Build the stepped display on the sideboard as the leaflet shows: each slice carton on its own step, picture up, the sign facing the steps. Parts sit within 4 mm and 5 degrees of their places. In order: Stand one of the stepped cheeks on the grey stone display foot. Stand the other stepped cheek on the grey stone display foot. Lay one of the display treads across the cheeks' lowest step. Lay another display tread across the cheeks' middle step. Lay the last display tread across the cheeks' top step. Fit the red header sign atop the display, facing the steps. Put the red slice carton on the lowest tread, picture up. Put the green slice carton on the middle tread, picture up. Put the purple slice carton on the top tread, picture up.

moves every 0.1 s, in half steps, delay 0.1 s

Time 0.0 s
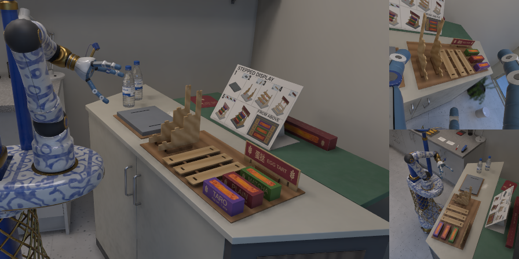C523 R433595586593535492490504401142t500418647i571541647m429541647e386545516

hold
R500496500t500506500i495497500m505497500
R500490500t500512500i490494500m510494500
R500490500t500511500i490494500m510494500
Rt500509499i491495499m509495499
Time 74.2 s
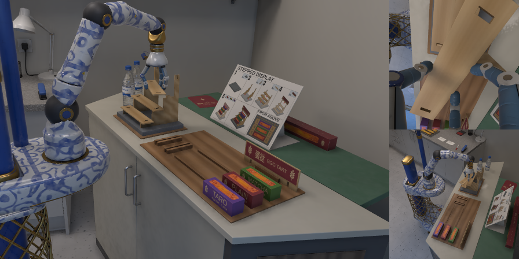C523 R466614642501600494596500529063t500454647i532519646m470519647e423536575

R491512604505468504500
R496516595503470503500
R500520582504476501500
R508522557504484499500
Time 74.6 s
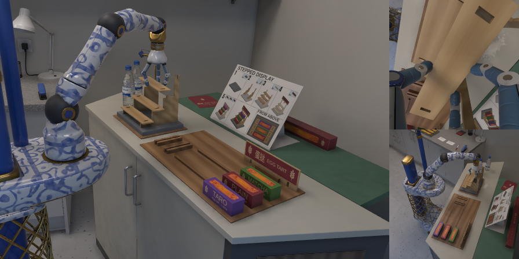C523 R464617663499600496587503550063t500454647i532519646m470519647e431546589

R513524533502490499500
R516524517
R514522510
R509512505
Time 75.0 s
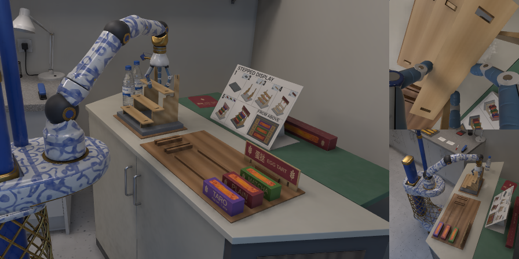C523 R467622670499600497583502555063t500454647i532519646m470519647e435552597

hold
hold
hold
R502502501
R504504501
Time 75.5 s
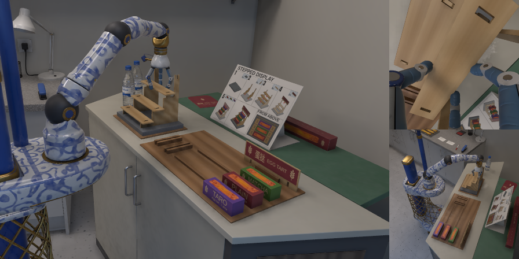C523 R467623671500600498583502555063t500454647i532519646m470519647e435553597

R503508503499502502500
R503508503
R504508501
R502506501
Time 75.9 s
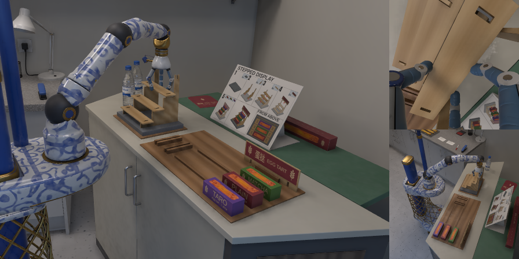C523 R468625671499600497584503554063t500454647i532519646m470519647e436555598

R500506500
R498504499
R499506498
R501506498
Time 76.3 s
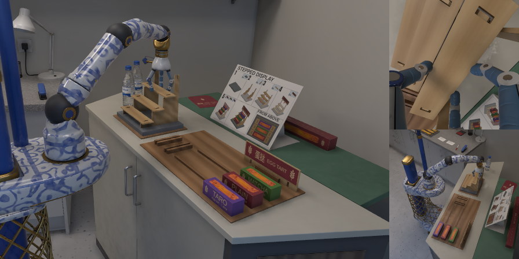C523 R468626671499600497584502554063t500454647i532519646m470519647e436555598

R500508500
R500508500
R500506500
hold
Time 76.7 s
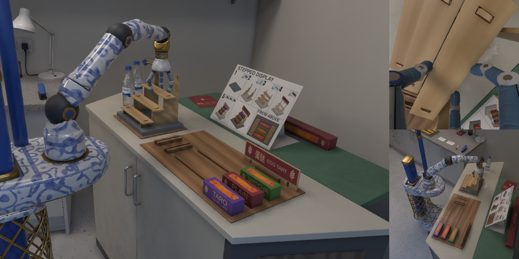C523 R468628671499600497584502554063t500454647i532519646m470519647e437555598

hold
Rt500480499i510506500m488507500
Rt500471497i514508500m486508500
Rt500472496i514509499m486509499
Rt500488498i506504500m493504500
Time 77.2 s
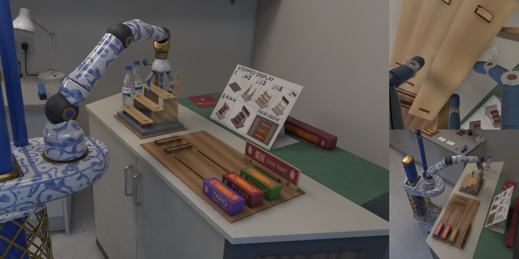C523 R468628671499600497584503554090t500434646i540523647m461524647e437555598

Rt500506501i498499500m501498500
Rt500512503i495497501
Rt500511502i495497500m504496500
hold
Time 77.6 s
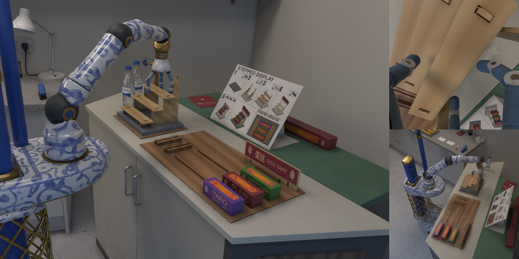C523 R468628671499600497584502554091t500436646i541524647m459525647e437555598

Rt500503500
hold
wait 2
R502482501t500506500i498498500m502498500
R504460501t500512500i493495500m507496500
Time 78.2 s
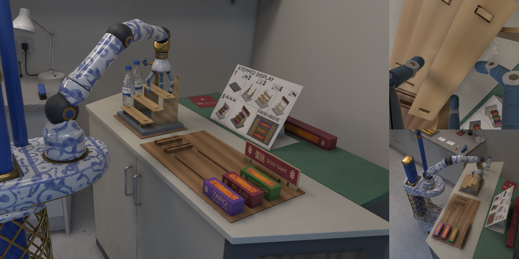C523 R468628671499600497584502554085t500440646i539523646m461523647e437555598

R501434498502500501500t500515500i490494500m510494500
R496416493505500504500t500513500i490494500m510494500
R490406478516502509500t500512500i490494500m510494500
R488404465526502512500t500512500i496498500m504498500
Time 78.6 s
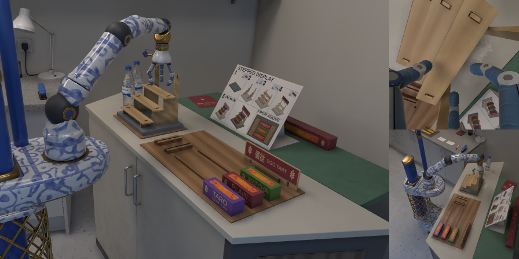C523 R468616671498600499584502554062t500454646i531518646m469518647e435553597

R485410454529502515500t500512500i496498500m504498500
R485422452527502514500t500505500i499500500m501499500
R489444459521504513500t500506498i488493496m512493496
R494464471514502508500t500502500i499499500m501499500
